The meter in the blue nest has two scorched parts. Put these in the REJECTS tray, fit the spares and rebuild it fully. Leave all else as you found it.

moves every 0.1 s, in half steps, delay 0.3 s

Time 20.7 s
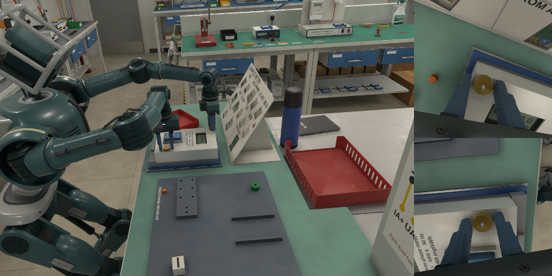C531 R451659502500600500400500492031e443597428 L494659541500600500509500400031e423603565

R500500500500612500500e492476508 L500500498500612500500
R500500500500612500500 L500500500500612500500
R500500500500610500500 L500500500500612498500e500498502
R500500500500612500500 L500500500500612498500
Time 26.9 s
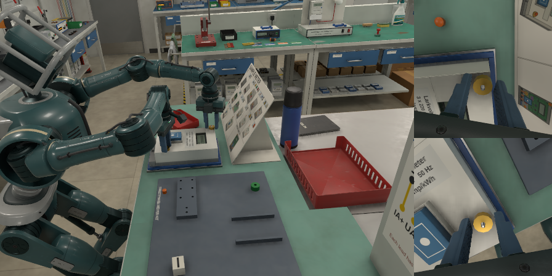C531 R451659502500600500463500407031e445602428 L494659541500600500593500464031e423600564

R500500500500612500500e494476502 L500500500500612500500
R500500500498612500500 L500502500500612500500
R500500500498612500500 L500500500500612500500
R500500500500612500500 L500500500500612500500e500502500
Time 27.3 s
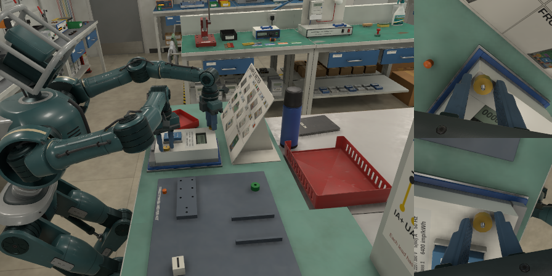C531 R451659502500600500407500462031e444600428 L494659541500600500538500408031e423602565

R500500500500612500500 L500500500500612500500
R500500500500612500500 L500500500500612498500
R500500502500614500500 L500500500500612498500
R500500500498612500500 L500500500500612500500e500504500
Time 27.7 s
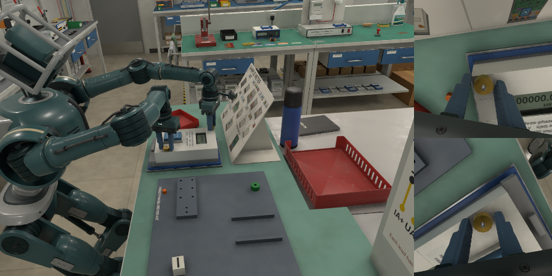C531 R451659502500600500408500540031e443595429 L494659541500600500460500408031e423603565

R500500500498610500500 L500500498500612500500
R500500500498612500500e488472507 L500500498500612500500
R500500500500614500500 L500500502500612500500
R500498500500612500500 L500500502500612498500e502500502
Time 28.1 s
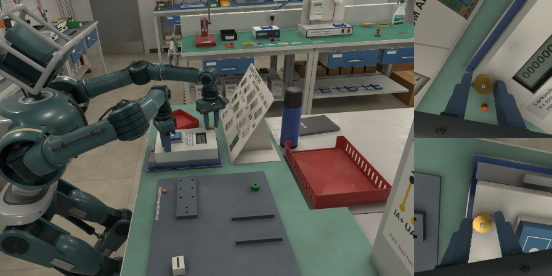C531 R451659502500600500466500594031e442592429 L494659541500600500406500465031e424605566

R500500500500610500500 L500500500500612498500
R500500500498610500500 L500500500500612498500
R500500500498612500500 L500502498500612500500e498502500
R500500500500604500500 L500500500500604500500
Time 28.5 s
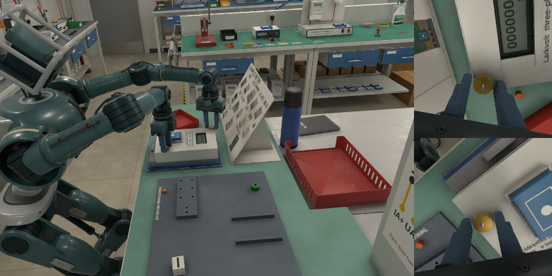C531 R451659502500600500545500590031e439586431 L494659541500600500410500544031e424606566

R500500500500568500500 L500498498500566500500
L500500500500526500500
hold
R500500498500500500469 L500500500500500500469
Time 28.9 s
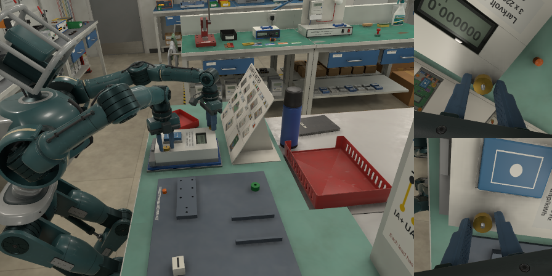C531 R451659502500600500594500535031e436581433 L494658541500600500465500594031e424606566

hold
R500500500
hold
hold
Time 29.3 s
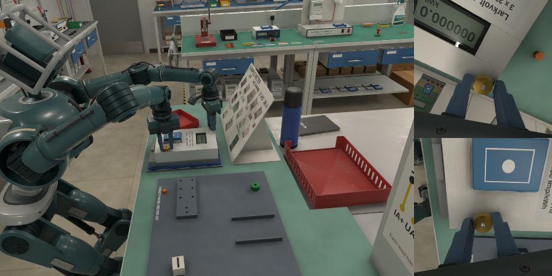C531 R451659502500600500595500530024e436580433 L494659541500600500469500595025e424606566

hold
R500500500500454500500 L500500500500454500500
R500500500500410500500 L500500500500410500500
R500500500500388500500 L500500500500390500500e498490500
R500500500500388500500 L500500500500390500500
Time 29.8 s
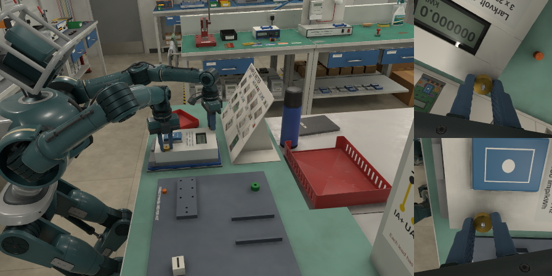C531 R451659502500600500595500532023e436580433 L494659541500600500467500594023e424606566

R500500500502388500500 L500500500500388500500
R500500500502388500500e508520492 L500500500500386500500
R500500500502390500500 L500500500500388502500
R500500500502388500500 L500500500500388502500e500494494
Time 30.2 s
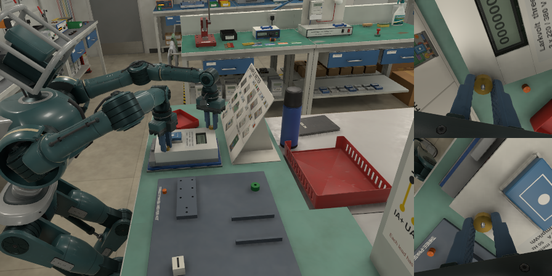C531 R451659502500600500544500590023e439585431 L494659541500600500410500544023e424605566

R500500500502388500500 L500500500500388502500
R500500500502388500500 L500500500500388500500
R500500500502388502500 L500500500500388500500e500492496
R500500500502386502500 L500500500500386500500
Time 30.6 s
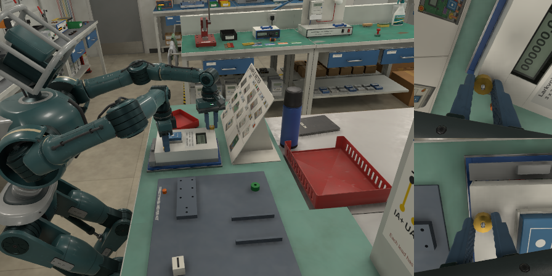C531 R451659502500600500465500594023e441590430 L494659541500600500406500465023e424605566

R500500500502388500500 L500500500500388500500
R500500500500388500500 L500500500500388500500e500494498
R500500500500388500500 L500500500500388500500
R500500500500388502500 L502500502498388500500
